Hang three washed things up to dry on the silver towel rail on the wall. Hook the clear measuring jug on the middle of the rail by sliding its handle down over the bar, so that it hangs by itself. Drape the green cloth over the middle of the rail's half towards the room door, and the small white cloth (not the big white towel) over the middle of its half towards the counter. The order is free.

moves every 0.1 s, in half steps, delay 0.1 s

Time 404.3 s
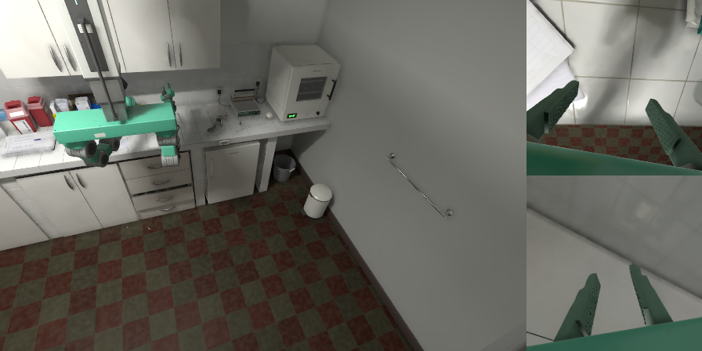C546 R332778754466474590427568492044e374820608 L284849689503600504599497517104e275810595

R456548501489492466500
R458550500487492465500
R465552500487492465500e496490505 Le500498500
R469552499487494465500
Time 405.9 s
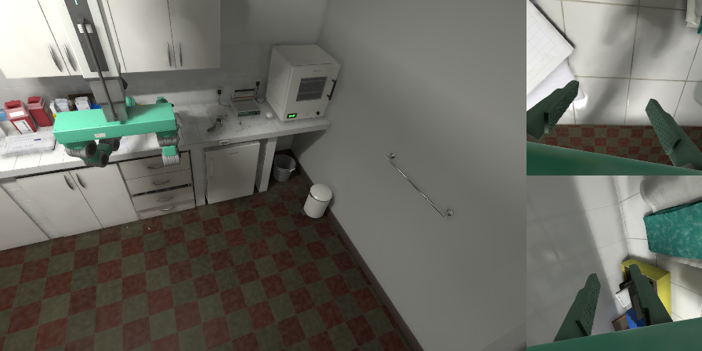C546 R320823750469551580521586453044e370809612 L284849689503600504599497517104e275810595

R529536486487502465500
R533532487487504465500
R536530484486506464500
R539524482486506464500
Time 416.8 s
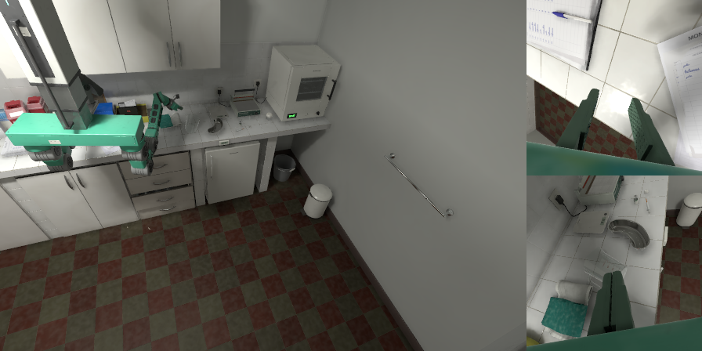C546 R377804709549567556571507430000e344797586 L166840657464591480582541539044e213802581

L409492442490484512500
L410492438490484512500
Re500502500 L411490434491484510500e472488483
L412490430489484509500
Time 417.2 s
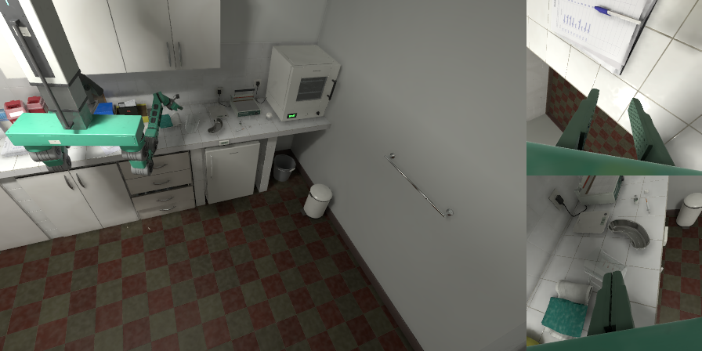C546 R377804709549567556571507430000e344797586 L146838645460586469574551545044e206801578

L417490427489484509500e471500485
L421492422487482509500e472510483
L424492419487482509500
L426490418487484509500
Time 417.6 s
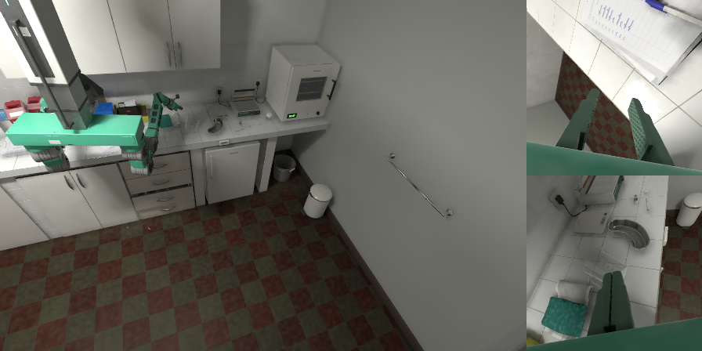C546 R377804709549567556571506430000e344798586 L128836628460581457564559549044e200800575

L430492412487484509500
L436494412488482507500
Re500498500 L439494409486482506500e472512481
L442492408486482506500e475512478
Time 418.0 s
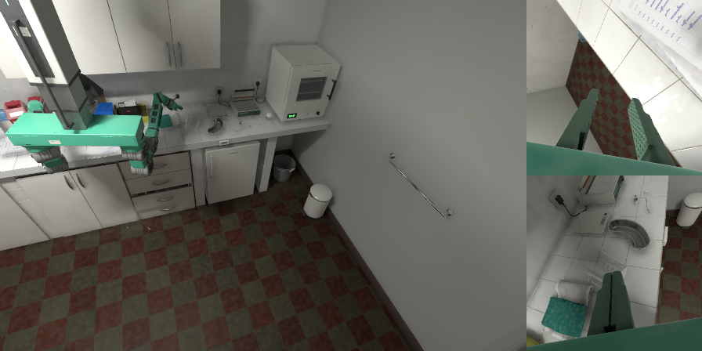C546 R377804709549567556571506430000e344798586 L113834610462574444554567551044e194800570

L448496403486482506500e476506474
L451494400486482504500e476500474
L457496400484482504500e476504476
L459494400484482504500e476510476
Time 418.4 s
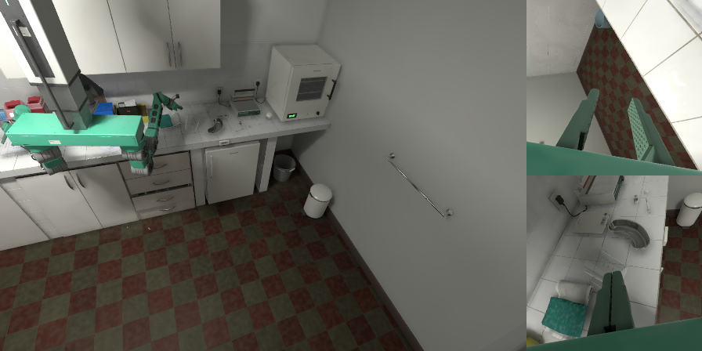C546 R377803709549567556571507430000e344797586 L102833589468566432545574550044e188802565

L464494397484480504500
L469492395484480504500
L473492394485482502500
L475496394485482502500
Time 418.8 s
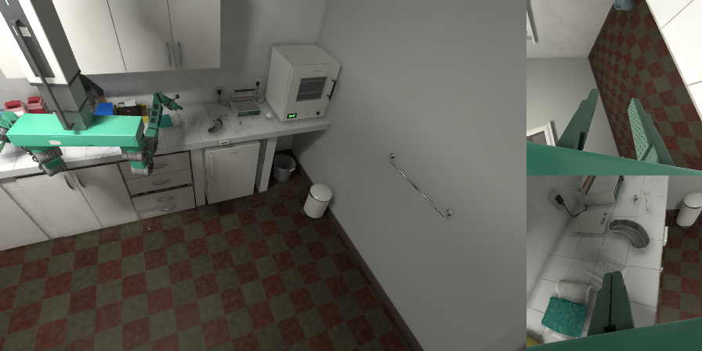C546 R377804709549567556571506430000e344798586 L094832566477557421536580548044e184803559

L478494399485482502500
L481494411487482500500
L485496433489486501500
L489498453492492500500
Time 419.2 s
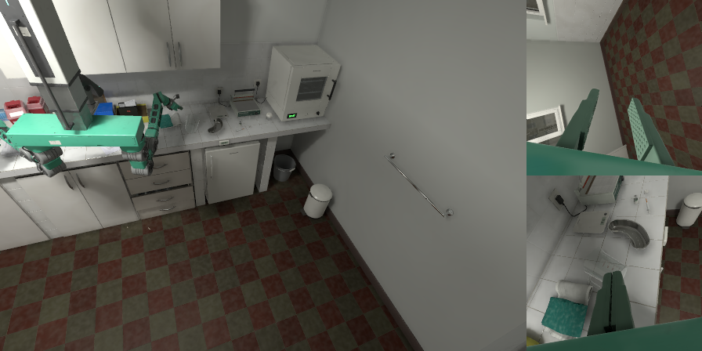C546 R377804709549567556571506430000e344798586 L089831545488548413529585543044e179803554

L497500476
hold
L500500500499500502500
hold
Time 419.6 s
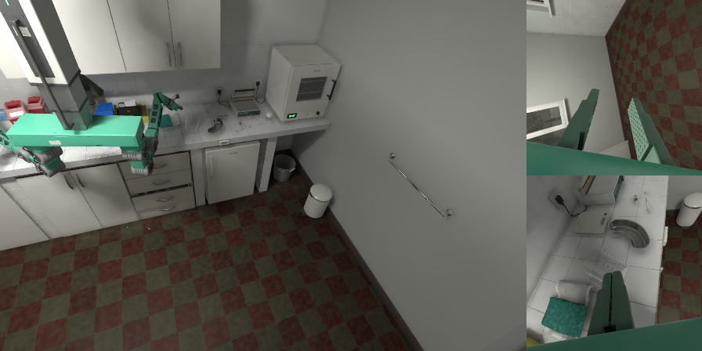C546 R377804709549567556571506430000e344798586 L088830538491545411528587541044e178804552

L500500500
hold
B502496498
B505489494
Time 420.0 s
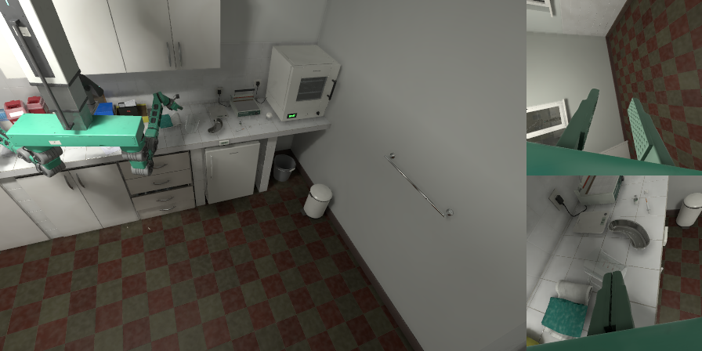C546 R377804709549567556571506430000e344798586 L088830538491545411527587541044e178804552

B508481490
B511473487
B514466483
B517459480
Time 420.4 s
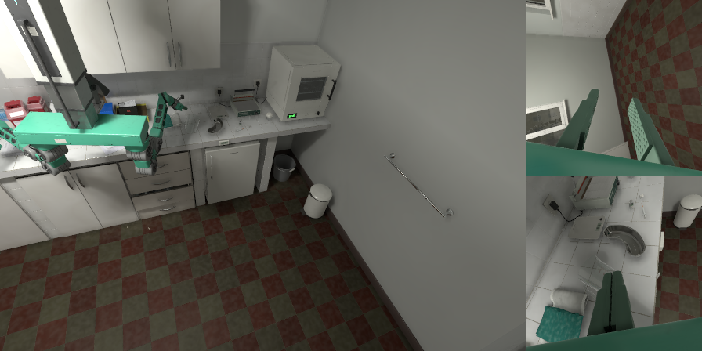C546 R388804710551567555569507428000e353798589 L095830548489545411528587540044e185804559

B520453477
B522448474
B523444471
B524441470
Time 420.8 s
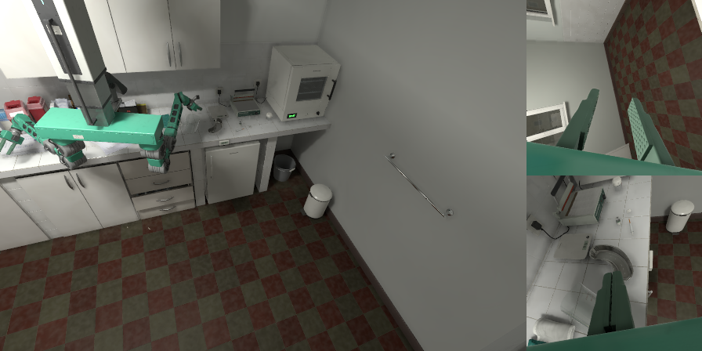C546 R419804714554567551564507423000e376798595 L116830572483545412531587538044e206804576

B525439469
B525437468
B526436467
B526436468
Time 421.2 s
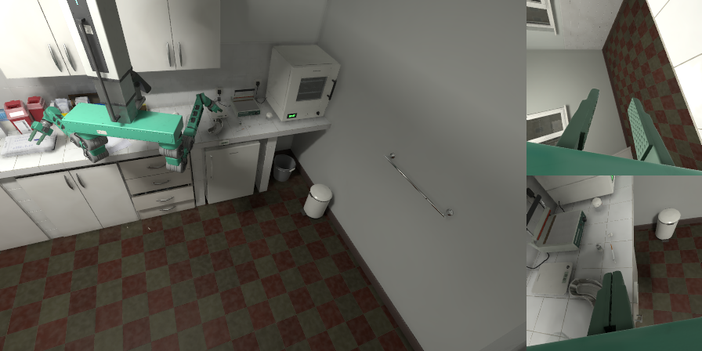C546 R461804714559567546556507418000e406798599 L145830602474545414534587535044e236804598

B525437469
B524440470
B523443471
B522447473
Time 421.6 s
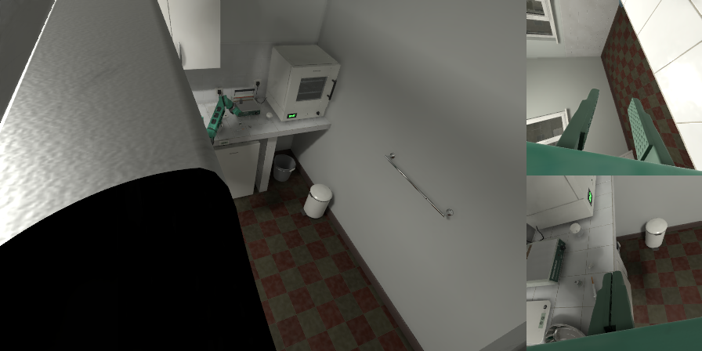C546 R505803710563567540548507413000e439798601 L179830629466545417538587532044e269804616

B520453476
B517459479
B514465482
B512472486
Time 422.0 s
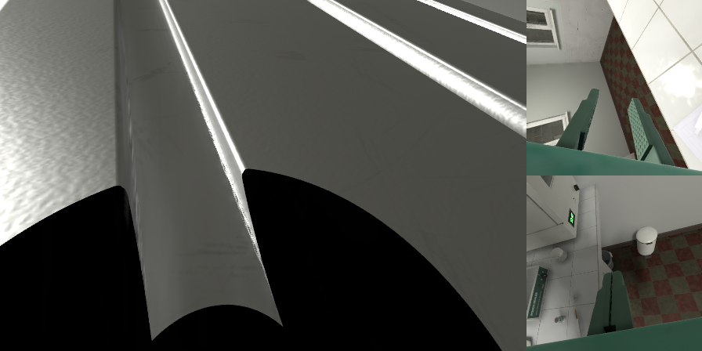C546 R538803704566567535541507409000e464798601 L207830648460545420540587529044e296804628

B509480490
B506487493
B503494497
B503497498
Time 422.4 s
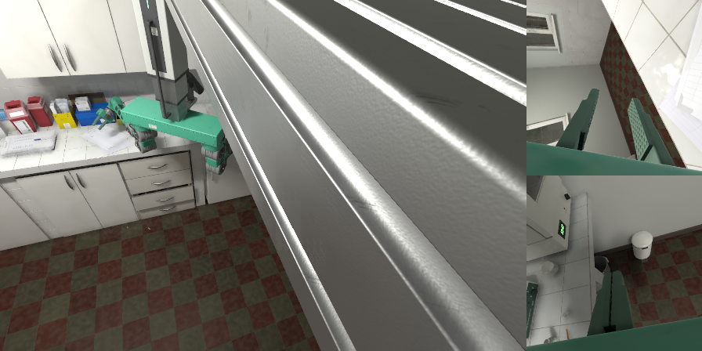C546 R553803701567567532538507408000e475798600 L220830656457545422541587527044e308804633

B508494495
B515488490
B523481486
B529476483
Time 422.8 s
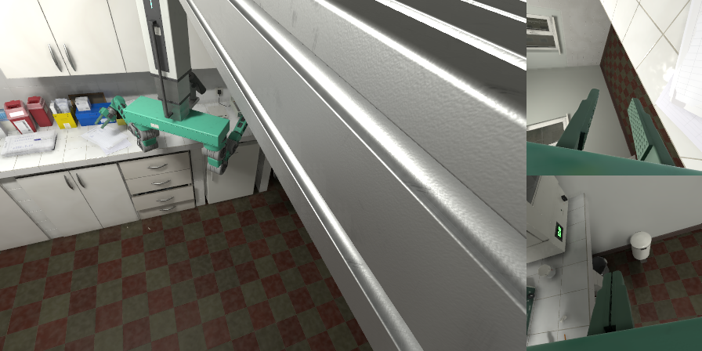C546 R558804700568567531537506407000e479798601 L225830661456545422541587527044e313804637

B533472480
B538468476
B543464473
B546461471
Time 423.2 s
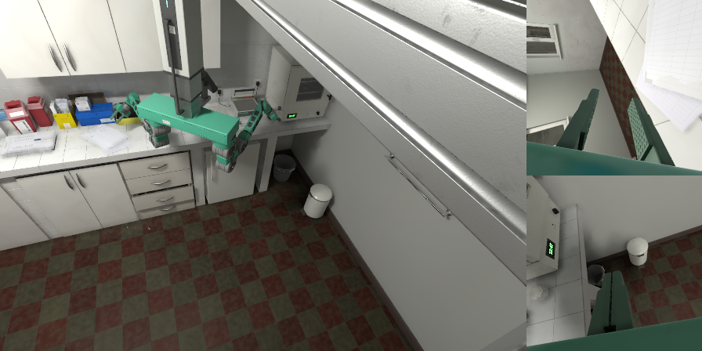C546 R581804701569567527531506405000e496798607 L246830682451545425543587524044e332804653

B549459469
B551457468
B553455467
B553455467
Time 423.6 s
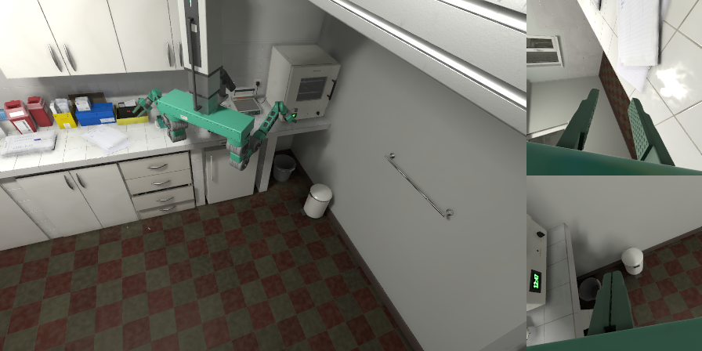C546 R615804699572567521522507403000e522798613 L280830712444545430545587520044e363804674

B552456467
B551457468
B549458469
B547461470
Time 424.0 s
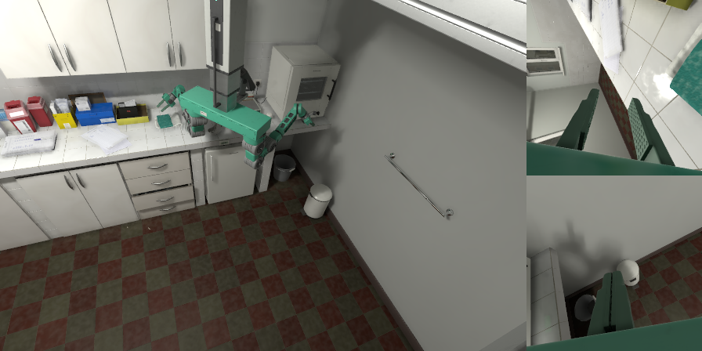C546 R652804693573567513512507401000e550798617 L320830740438545436547587515044e399804694

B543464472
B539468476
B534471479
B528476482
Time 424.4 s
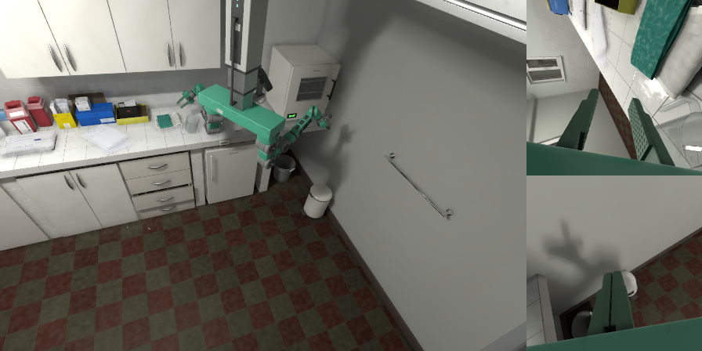C546 R683803685574567507503507400000e574798618 L356830760432545441548587511044e430804708

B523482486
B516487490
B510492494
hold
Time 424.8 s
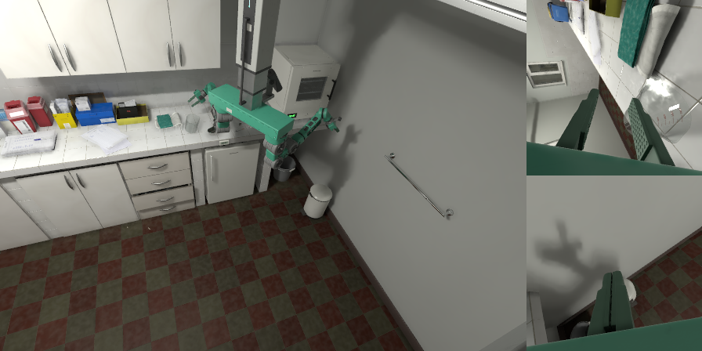C546 R698803680574567504499507400000e587798618 L375830770430545445549587509044e447804714

hold
hold
hold
hold
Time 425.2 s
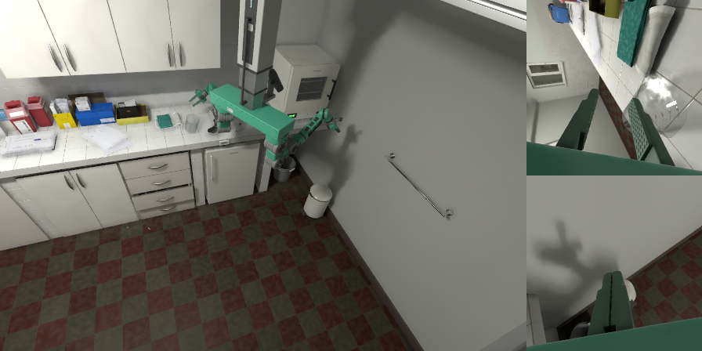C546 R699804679574567503498506400000e588798618 L376830770430545445548587509044e448804714

hold
hold
Re500498500 L497520491500496500500e496516499
L491542481499492502500
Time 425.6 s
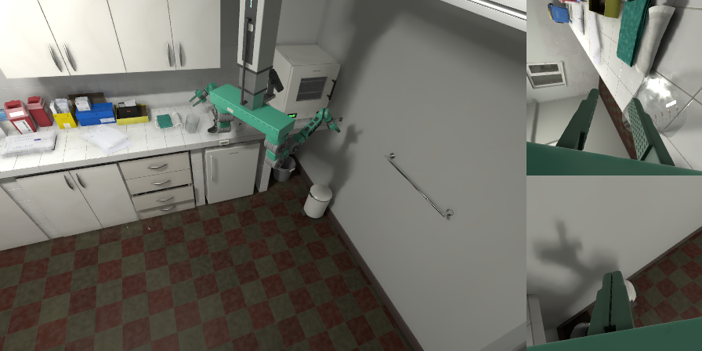C546 R700804679574567503498506400000e588798618 L377830770430545445548587509044e448804714

L488558471497490503500
L488562471497490503500
L488562469498488501500
L486556469499490502500
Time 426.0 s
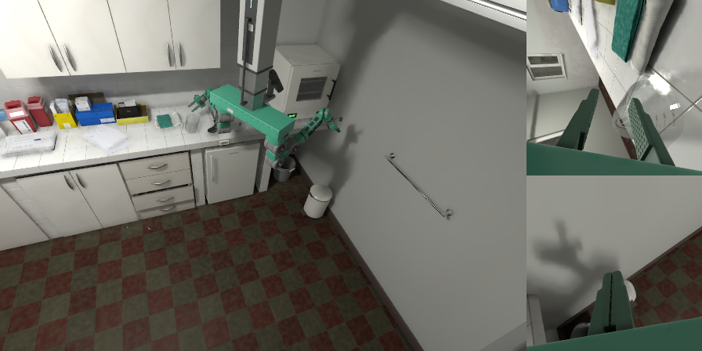C546 R700803679574567503498507400000e588798618 L374843764433542439546588511044e447809714

L488540471499494502500
L490528470
L488518469500498500500
L489516467
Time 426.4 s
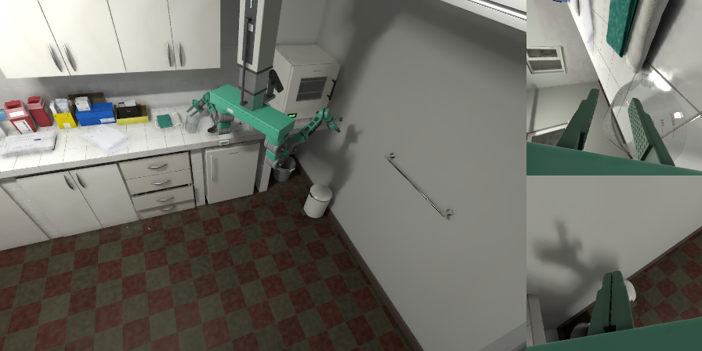C546 R700803679574567503498507400000e588798618 L372851758436542436545589512044e446814711

L489512467
L490510472
L494508484
hold
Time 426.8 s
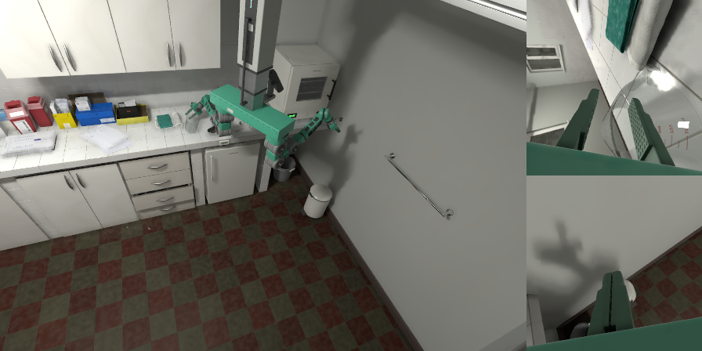C546 R700804679574567503498506400000e588798618 L369854751436542435545588513044e446818706

L500500500
L500500500500500500460
L500500500500500500460
L500500500500500500460
hold
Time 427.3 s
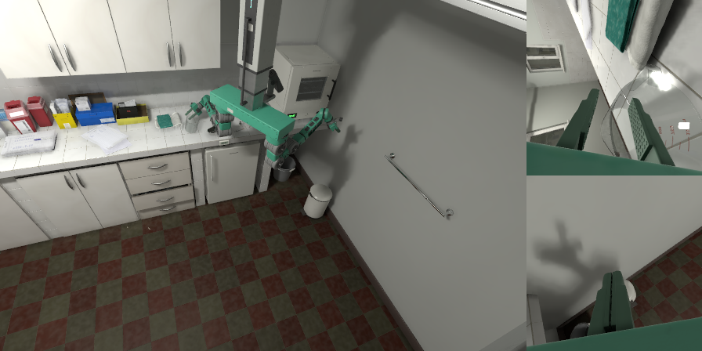C546 R700804679574567503498506400000e588798618 L369854751436542435545588513044e446818705

L500500500500500500460
hold
hold
hold
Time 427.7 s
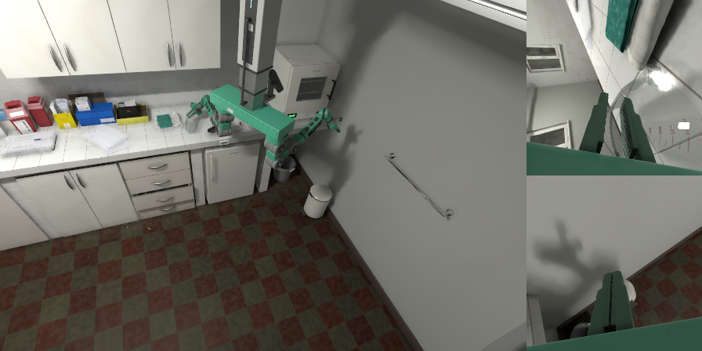C546 R700804679574567503498506400000e588798618 L369854751436542435545588513014e446818705

hold
hold
hold
hold
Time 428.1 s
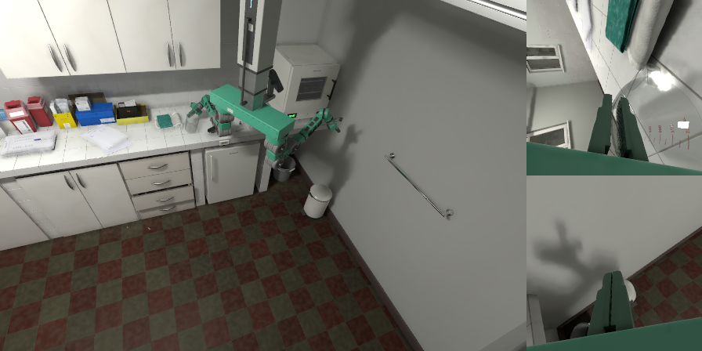C546 R700804679574567503498506400000e588798618 L369854751436542436545588513009e446818705

L502478501502502499500
L506454502505504497500
L508436507509504498500
L510436509511502497500
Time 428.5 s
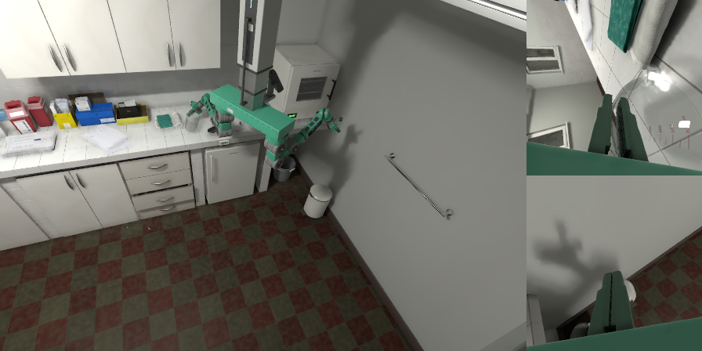C546 R700803679574567503498506400000e588798618 L370849751435544438546588514009e447817703

L515442513518502497500
L520454518526504497500
L524472524532502497500
L526482526534502498500
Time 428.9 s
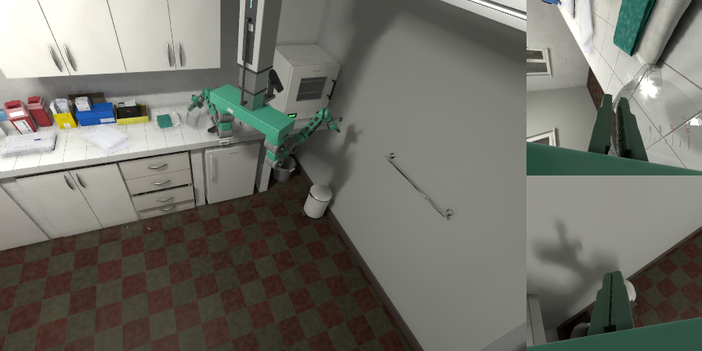C546 R700804679574567503498506400000e588798618 L373837754435553446548584525009e449814701

L525486528536502498500
L527486527536502498500
L527486527537500496500
L527484529537500496500
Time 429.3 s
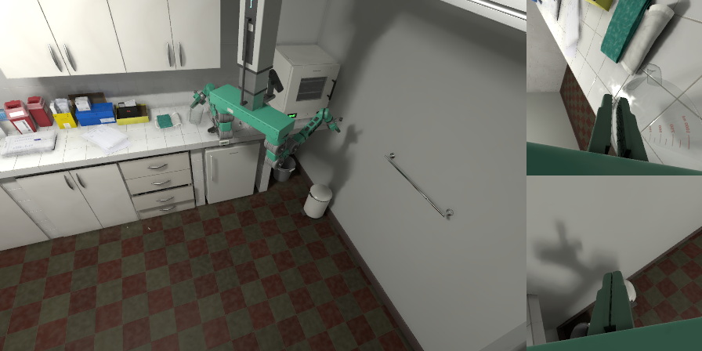C546 R700803679574567503498506400000e588798618 L379834760435567463550574546009e451817697

L526484531538502499500
L526484531538502499500
L527484529536502498500
L527482529536502498500
